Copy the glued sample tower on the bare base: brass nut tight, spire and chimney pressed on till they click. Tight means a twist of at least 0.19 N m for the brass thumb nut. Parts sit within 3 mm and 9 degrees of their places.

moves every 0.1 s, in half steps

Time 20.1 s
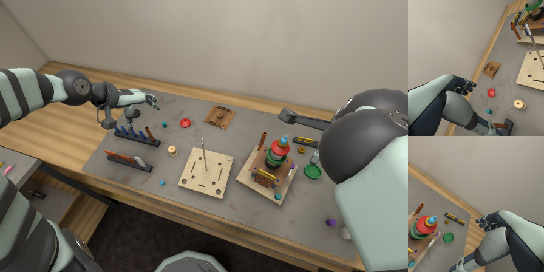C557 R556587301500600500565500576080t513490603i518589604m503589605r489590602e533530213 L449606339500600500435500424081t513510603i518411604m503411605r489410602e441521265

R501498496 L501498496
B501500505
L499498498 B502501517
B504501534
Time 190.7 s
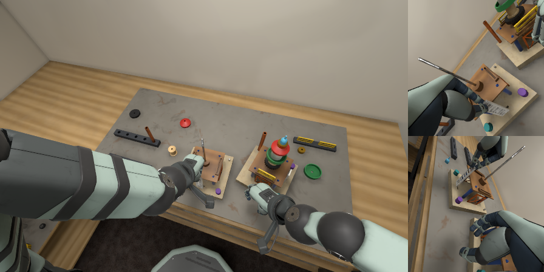C557 R528646286500600500455500590032t513517605i520562605m505562605r492534555e586566224 L486636305499600499471499404000t513469605i514457605m505462554r492464548e447529265

hold
hold
L498500499502498499500e500502506
L499500498502496499500e501504512
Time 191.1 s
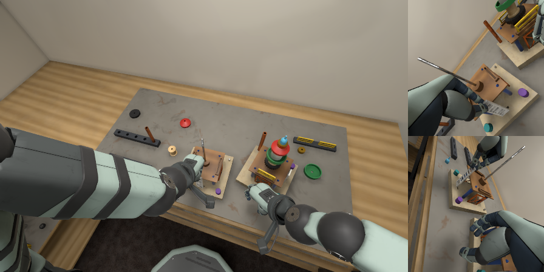C557 R528646286500600500455500590032t513517605i520562605m505562605r492534555e586566224 L486637305499600500471500404000t513469605i514457605m505462554r492464548e447529265

L500502500503494497500e502506514
L498502501503494497500e504508513
L496502501503496497500e502508514
L498500501503496497500e500506515
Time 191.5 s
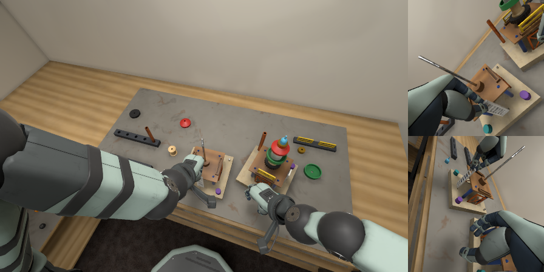C557 R528646286500600500455500590032t513517605i520562605m505562605r492534555e586566224 L487637306501600502475502403000t513469605i514457605m505462554r492464548e448530268

hold
hold
hold
L498500501e498504509
L497500503e495506518
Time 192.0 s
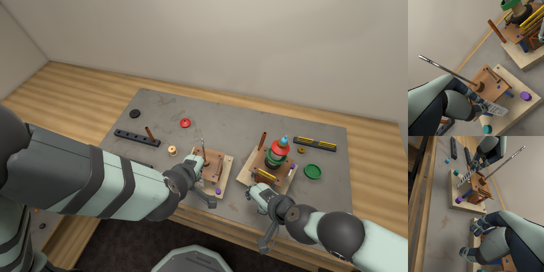C557 R528646286500600500455500590032t513517605i520562605m505562605r492534555e586566224 L487637306502600503476503403000t513469605i514457605m505462554r492464548e447531269

L497500503e491508521
Le493508521
L498500501
hold
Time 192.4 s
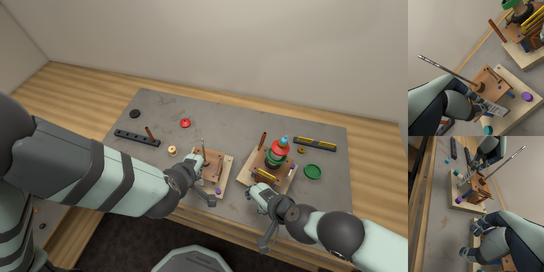C557 R528646286500600500455500589032t513517605i520562605m505562605r492534555e586566224 L487637307502600503476503403000t513469605i514457605m505462554r492464548e446532273

hold
hold
L499500496
L499502496
hold
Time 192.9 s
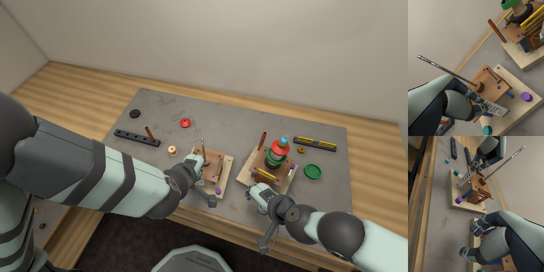C557 R528646286500600500455500590032t513517605i520562605m505562605r492534555e586566224 L487638306502600503476503403000t513469605i514457605m505462554r492464548e446532273

hold
L498500499
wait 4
L496500499
hold
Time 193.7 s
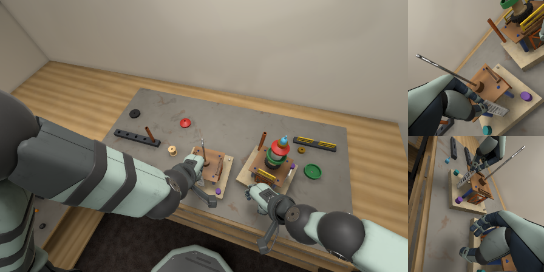C557 R528646286500600500455500590032t513517605i520562605m505562605r492534555e586566224 L487638307502600503476503403000t513469605i514457605m505462554r492464548e447532273

L497502497
hold
L497502497
L498502499
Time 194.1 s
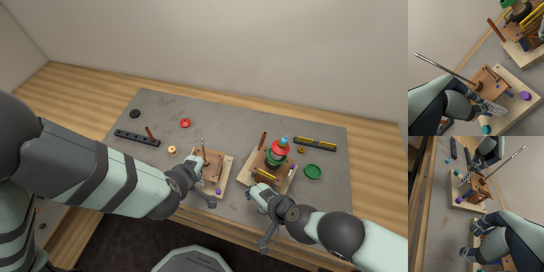C557 R528646286500600500455500590032t513517605i520562605m505562605r492534555e586566224 L487639306502600503476503403000t513469605i514457605m505462554r492464548e447532273

L498502499
hold
L498500499
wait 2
L498502499
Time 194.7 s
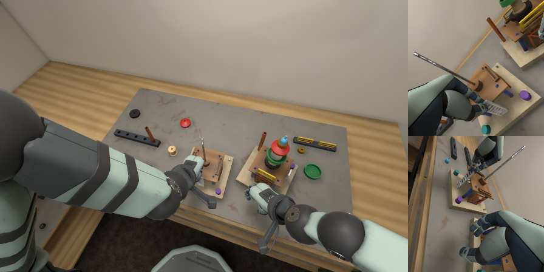C557 R528646286500600500455500590032t513517605i520562605m505562605r492534555e586566224 L487639306502600503476503403000t513469605i514457605m505462554r492464548e447533273

L498504499
L498506499
L498506499
L499506498
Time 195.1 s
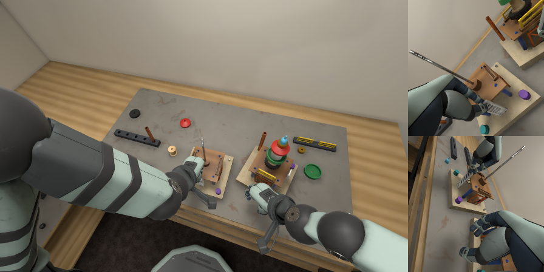C557 R528646286500600500455500590032t513517605i520562605m505562605r492534555e586566224 L487640306502600503476503403000t513469605i514457605m505462554r492464548e448533274

L499506498
hold
Lt501493498i501504499
Lt500498500i500501500
Lt500501500i500499500
hold
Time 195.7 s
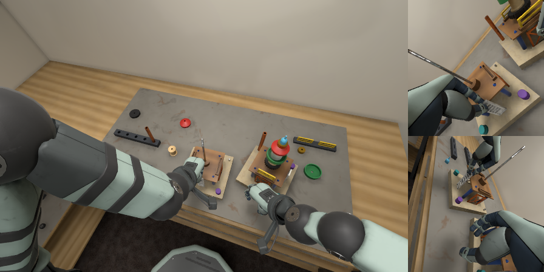C557 R528646286500600500455500590032t513517605i520562605m505562605r492534555e586566224 L487641306502600503476503403000t513470605i514456606m505462554r492464548e449534274

Lt500501499i500499500
Lt500501500
Lt500502500i499495501
Lt500506499i498487500m500501502r500501502
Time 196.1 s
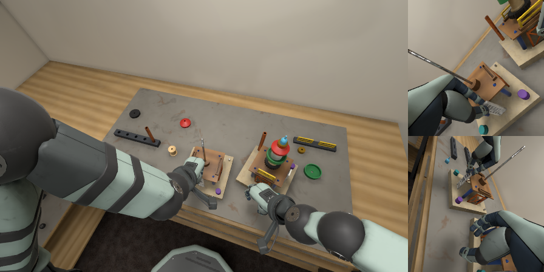C557 R528646286500600500455500590032t513517605i520562605m505562605r492534555e586566224 L487641306502600503476503403000t512473605i514457605m505462554r492464548e449534274

Lt501508499i498483498m500500505r500501504
Lt500505500i499488499m500501506r500502505
Lt500501500i500496500m500502504r500501504
Lt500498500m500501503r500501503
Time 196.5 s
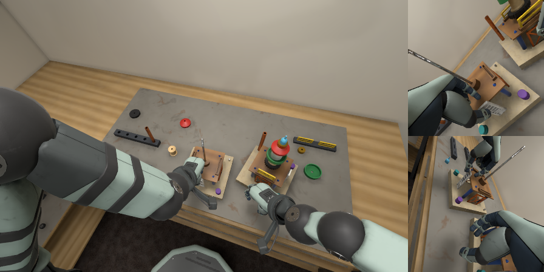C557 R528646286500600500455500590032t513517605i520562605m505562605r492534555e586566224 L487641306502600503476503403013t513479605i513443605m505464559r492466553e449534274

Li500503500m500500502r500500502
hold
Lt500499500
Lm500499501
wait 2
Rt500499500i500501501
Rt500493501i499508502m499493497
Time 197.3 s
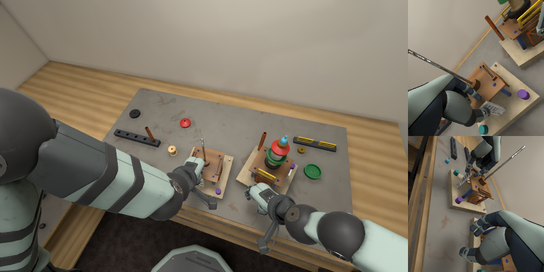C557 R528646286500600500455500590033t513517605i520563606m505561605r492534555e586566224 L487641306502600503476503403009t513476604i513445605m505463562r492466555e449534274

Rt500484501i497517501m499482483
Rt500477499i495521499m500476467
Rt500479498i494519497m501483463
Rm501494476
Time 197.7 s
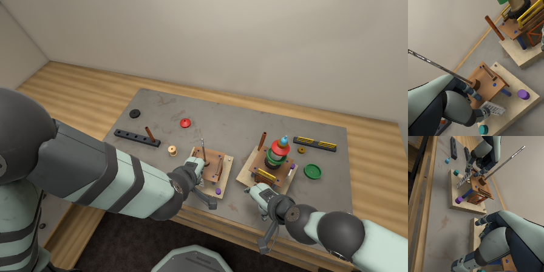C557 R528646286500600500455500590056t513493604i515586605m505537569r492534555e586566224 L487641306502600503476503403009t513476604i513445605m505463562r492466555e449534274

Ri497505498
Rm500500496
hold
Rt500499500
hold
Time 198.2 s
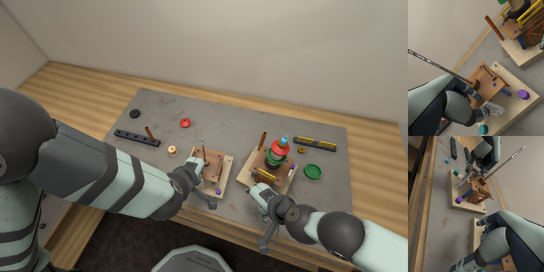C557 R528646286500600500455500590059t513489603i513586605m505537562r492534555e586566224 L487641306502600503476503403009t513476604i513445605m505463562r492466555e449534274

hold
R499498498t500502501i500501500 L498498499
R513492494499504502500 L496490499
R530486487499510504500t500503501i500498501 L496482499
R545480483498516507500t500504501i500497501e521526436 L495474497
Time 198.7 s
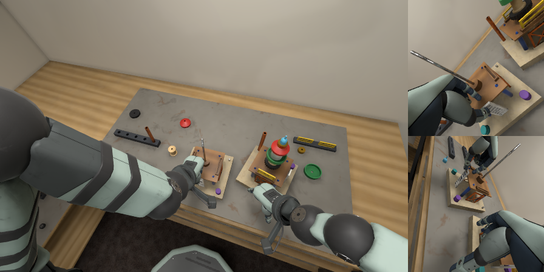C557 R531645285498600500458499591058t513491604i513586605m505537562r492534555e588567219 L487639307502600503476503403009t513476604i513445605m505463562r492466555e448533273

R555478480498520507500t500505501i500498500 L493468498t500501500i500499500
R561474481498522507500t500509502i500495501m500500499r500500499 L482464503
R561470481498522507500t500502500i500499500m500499500r500500501 L468466513499500496500t500502500i500498500
R562470484496522507500t500504499i500498499 L443470525496500493500
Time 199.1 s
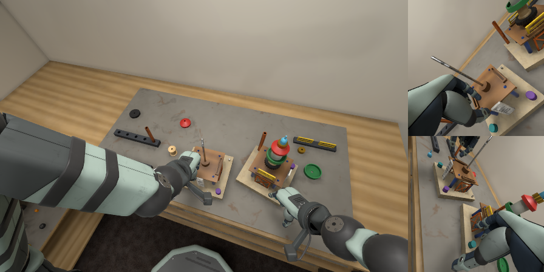C557 R544640281492600499472499596046t513498605i513578607m505537562r492534555e591575203 L484633307503600502476503403011t513477604i513444605m505463562r492466555e440529272

R563472488496522507500t500505499i500498498m500500501r500500501 L422472534495500491500t500502500i500498500
R562474499496522509500t500509499i500496498 L414476541495498491500t500503500i500497500
R563478509498522509500t500510500 L417478544495498491500t500502500i500498500
R561486526499522511500t500505500i500496499 L421480550497498488500t500504500i500496500
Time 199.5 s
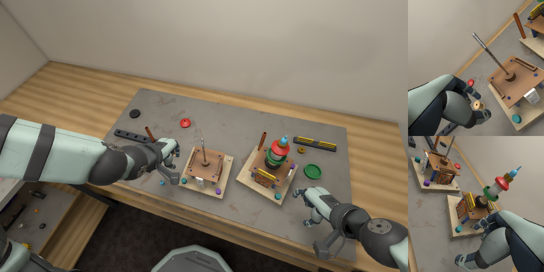C557 R557635281485599499488499599036t513506604i513573605m505537563r492534556e592582194 L468628316509600499477501403015t513480604i513442605m505463562r492466555e415528276

R555492541499520513500t500504500 L424482555497498488500t500502500i500498500
R550498552499520513500t500503500i500494500 L423490565496494487500t500505500i500495500e382544515
R546500560501518510500t500503500i500495500m500500499r500500499 L423500572498490484500t500502500i500498500e394554515
R545504564501518510500t499500500i500499500 L424508576499488484500t500505500i500496500e408558514
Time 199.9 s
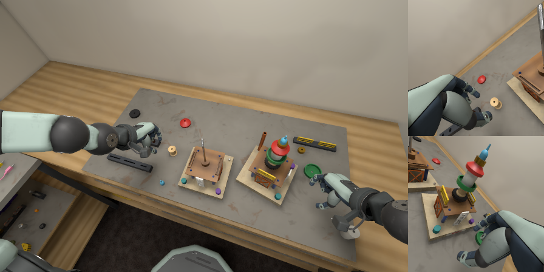C557 R568634291476597501503499600029t513511604i513568605m505537563r492534556e592578199 L453626329519598497481501402021t513484604i513437605m505463562r492466555e390536279

R546504566501518512500t500502500i500497500 L429508578499488484500t500502500i500499500e426556509
R547504564501518512500 L430506576499488484500t500505500i500496500e437554505
R547502564503518512500t500507500i500492500m500500499r500500499 L426506577500486485500t500501500i500499500e445552503
R540504568503518512500t500502500i500498500m500500501r500500501 L426504575500486485500t500504500i500495500
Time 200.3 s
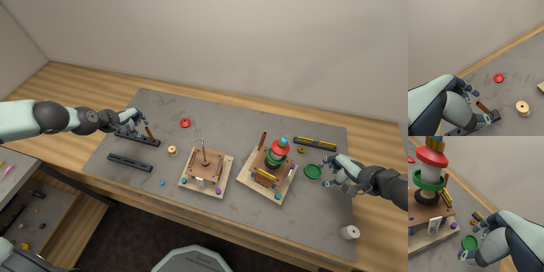C557 R578635305468595505515500599025t513513604i513564605m505537562r492534555e591573211 L438627346531595498490502401026t512487604i513434605m505463562r492466555e375548280

R533508572501516512500t500504500i500497500m500500501r500500501 L430504574498488484500t500501500i500499500
R527512571502512508500t500503500i500497500r500500501 L433506577499488484500t500504500i500496500
R521518567501508504500t500501500i500499500 L433510579499488484500t500501500i500499500
R516522564501506504500t500502500i500498500 L434516577500488485500t501505500i500496500
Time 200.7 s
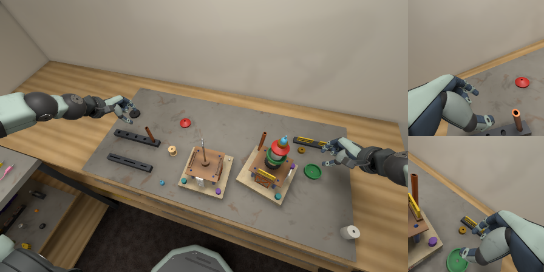C557 R584638320463592509524500597019t513517605i513561605m505537562r492534556e588573225 L424629363542591500499501400030t512490604i513431605m505463562r492466555e370556282

R508522564503506503500t500504499i500496499m500500499r500500499 L440526573500488485500t501501500i500499500
R504522565502506501500t500501500i500499500m500500499r500500499 L450542566501490489500t500504500i500496500
R502522566502506501500t500503500i500497500m500500501r500501500 L459554561502492491500t500501500i500499500
R502524566502506501500t500502500m500500501r500501500 L465562560502492493500t500504500i500496500
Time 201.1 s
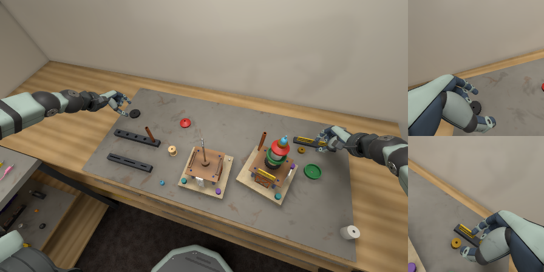C557 R586643335461591511528500596016t513519604i513559605m505536562r492534555e583576240 L414637378549587503506500400035t513493604i513428605m505463562r492466555e371565289

R503526563501506504500t500500501i499500500r500500501 L465564560500492494500t500501500i500499500
R501528554t500502500i500499500 L468564557500492494500t500504500i500496500
R499528540502502501500t500504499i500496499m500500499r500499500 L473562551502494493500t500506500i500495500
R500532523t500502500i500499500m500500499 L481556535503496495500
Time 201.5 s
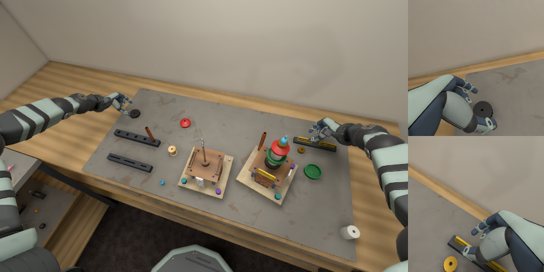C557 R586649347460591513530500595013t513521604i513557605m505536562r492534556e576584252 L407651390553585505510500401040t513496604i513424605m505463562r492466555e377578299

R503532510t500503500i500498500 L489546520
R502530501500502500500t500507499i500494499m500500499r500500498 L498538509
R501526498t500501500i500499500m500500501r500501500 L501532504
R499520496t500498500i500502500r500500501 L502524499
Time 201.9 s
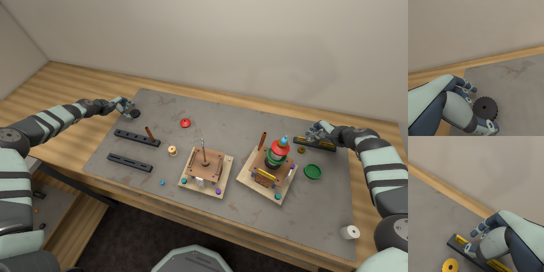C557 R586656349460591513531500595006t513526604i513553604m505536561r492534554e574589255 L406660394554584506511500401045t513500604i513422605m505463562r492466555e381586303

R499512498r500500501 L501516498
L501508498
hold
R501498496
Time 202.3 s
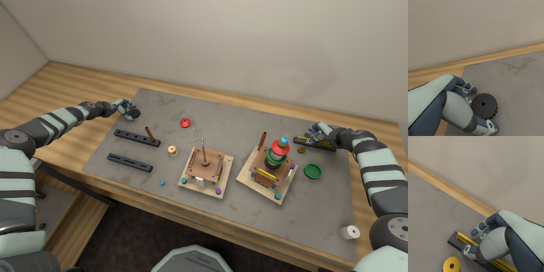C557 R586658349460591513531500595012t513522604i513557605m505536563r492534555e574591255 L406663394554584507511500401045t513500604i513422605m505463562r492466555e382588303

hold
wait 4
L503496497
R498498494
hold
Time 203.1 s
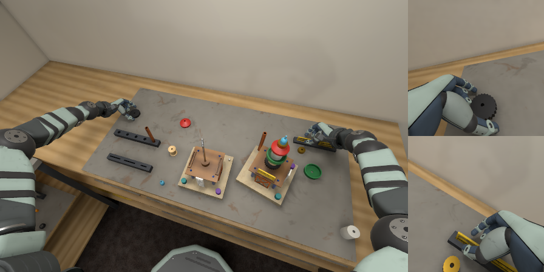C557 R586658348460591513531500595012t513522604i513557605m505536563r492534555e574591255 L406663394554584507511500401045t513500604i513422605m505463562r492466555e382588303

R501498496
hold
hold
R503498495 L501500496
R507498494 L501502496
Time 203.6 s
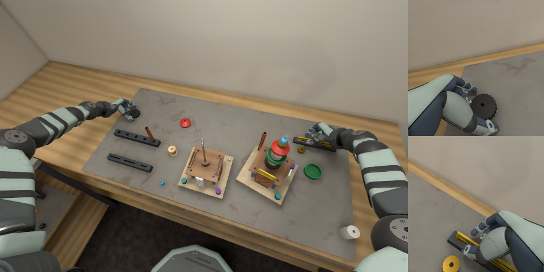C557 R587658348460591513531500595012t513522604i513557605m505536563r492534555e574591255 L406663394554584507511501401045t513500604i513422605m505463562r492466555e382588303

L501502496
R500498494 L501500498
hold
hold
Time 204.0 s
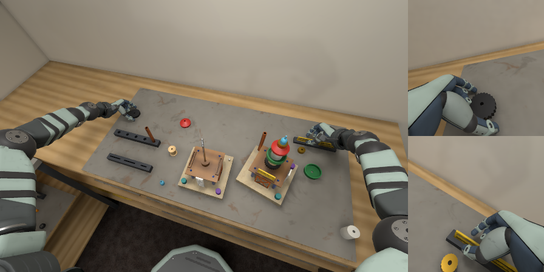C557 R587657348460591513531500595012t513522604i513557605m505536563r492534555e574590255 L407663394554584507511501401045t513500604i513422605m505463562r492466555e382588303

hold
Rt500504500i500498500 Lt500496500i500504500
Rt500505500i500497500 Lt500495500i500505500
Lt500495500i500505500
Rt500504500i500497500 Lt500495500i500505500
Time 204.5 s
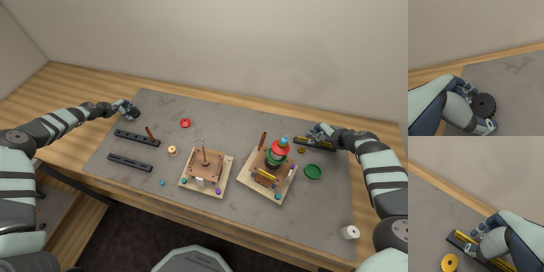C557 R587657348460591513531500595006t513526604i513555605m505536563r492534555e574590255 L407664394554584507511501401039t513496604i513426605m505463562r492466555e382588303

Rt500504500i500497500 Lt500496500i500505500
Ri500497500 Lt500496500i500505500
Rt500504500i500497500 Lt500496500i500505500
Rt499504500i500497500 Lt500496500i500505500
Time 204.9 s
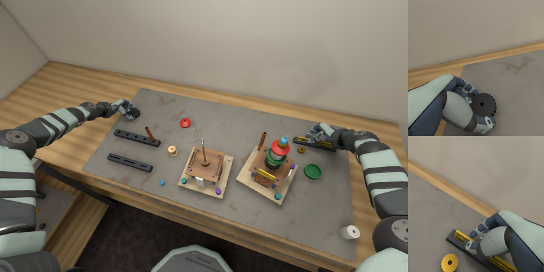C557 R587657348460591513531500595001t513530604i513551605m505536563r492534555e574590255 L407664394554584507511501401032t513492604i513432605m505463562r492466555e382588303

Ri500497500 Lt500500501i500501500
Rt499504500i500496500 Lt500496500i500505500m500500499
Rt500504500i500496500 Lt500493500i500507500m500500497r500500497
Ri500496500
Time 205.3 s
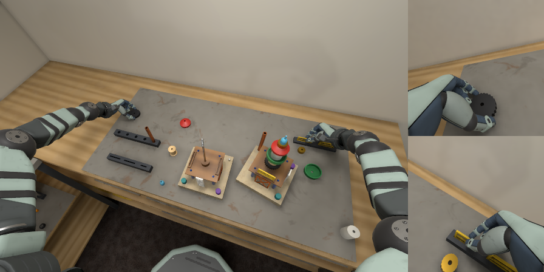C557 R587657348460591513531500595000t512534605i513548605m505536563r492534555e574590255 L407663394554584507511501401031t513492605i513433605m505463562r492466555e382588303

Ri500498499 Lt500492499i501507499m500500497
Rt501506498i501495498m500500498r500500498 Lm500500497r500500498
Rm500500497 Li501507499r500500498
Rt501508497i501493498r500500497 Lm500500497r500500498
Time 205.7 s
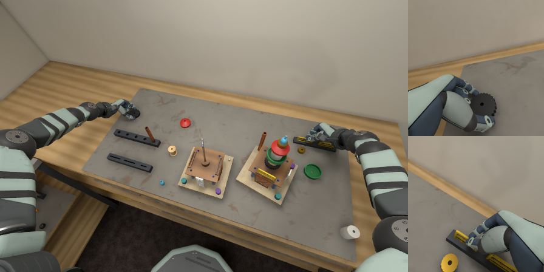C557 R587657348460591513531500595000t513535605i514547605m505537561r492534554e574590255 L407664394554584507511501401030t513491604i513433605m505463557r492466551e382589303

Rm500500497
Rm500500497r500500498 Lm500500498r500499498
Rt500506498r500500498
Rt500503499i500497499m500500499r500500499 Lt500496500i500504500r500500499
Rt500499500i500501500m500500502r500500501 Lt500500501i500501500m500500501r500501501
Rm500500502 Lt500501500i500499500
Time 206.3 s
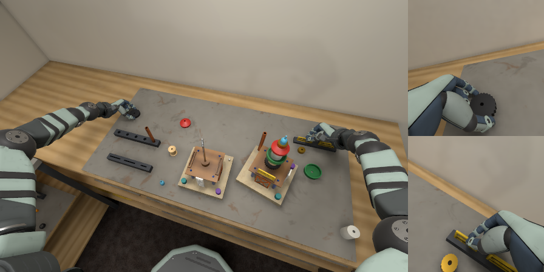C557 R587657348460591513531500595000t513536604i514547605m505537558r492534551e574590255 L407664394554584507511501401031t512491604i513433605m506463555r492465549e382589303

Ri500501500
Rt500499500i500501500 Lt500501500i500499500
Ri500501500 Lt500501500i500499500
Rt500494500i499505500 Lt500504500i500496500
Rt500492500i499506500m500500501r500500502 Lt500503500
Ri499505500m500500502 Lt500501500i500496500m500500503r500500503
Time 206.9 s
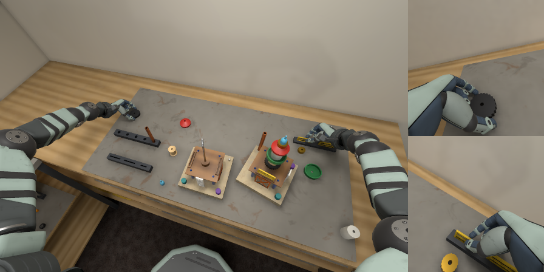C557 R587658348460591513531500595001t513530604i513551605m505537560r492534553e574591255 L407664394554584507511501401037t512495605i513429605m505463556r492466550e382589303

Rt500497500i500501500r500500502 Lm500500505r500500504
R499500498i500498500m500500502 Lr500500504
R499502498i500498500r500500501 L501500496m500500504r500500503
R499504498 L501502496
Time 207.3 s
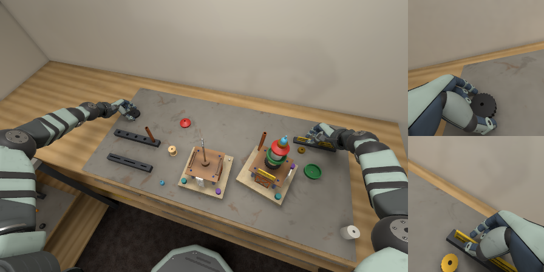C557 R587658348460591513531500595004t513527604i513552605m505537562r492534555e574591255 L407664394554584507511501401037t512495605i513427605m505463561r492466554e382589303

hold
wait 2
L501500498
Rt500501500i500498500 L501498498t500499500i500501500
Rt500505500i501495500 Lt500496500i500505500
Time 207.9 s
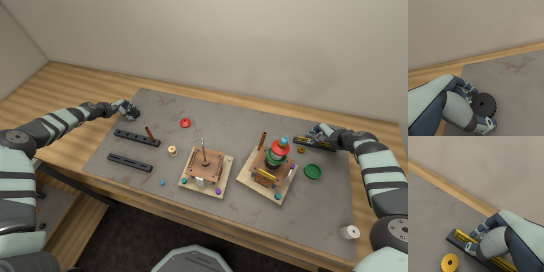C557 R587658348460591513531500595004t513527604i513551605m505537562r492534555e574591255 L407664394554584506511500401037t513495605i513427605m505463562r492466555e382589303

hold
Rt500505500i501495500 Li500505500
Rt500505500i501495500 Lt499496500i500505500
Rt500505500i501495500 Li500505500
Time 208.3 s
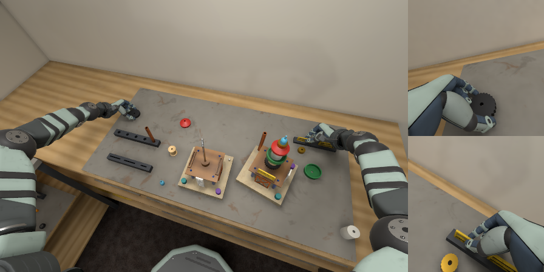C557 R587658348460591513531500595000t513532605i514546606m505537562r492534555e574591255 L407664394554584506511500401032t513492605i512433605m505463562r492466555e382589303

Rt500503499i500496499 Lt499498500i500502500
Rt501507497i501492496m500500497r500500498 Lt500494500i501506500m500500498r500500499
Ri501493497 Lt500493499i501506499m500500497r500500497
Ri501496498r500500497 Lt500491499i501507499
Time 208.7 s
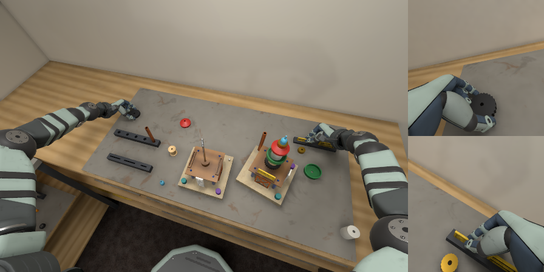C557 R587658348460591513531500595000t513531605i514543605m505537560r492534554e574591255 L407664394554584506511500401031t513492605i513434605m505463560r492466553e382589303

Ri500497498m500500497 Li500507499m500500497
Ri500498498r500500498 Lr500500498
Lm500500497r500500498
Ri501498498m500500497r500500498 Lr500500498
R499494498 L501494498
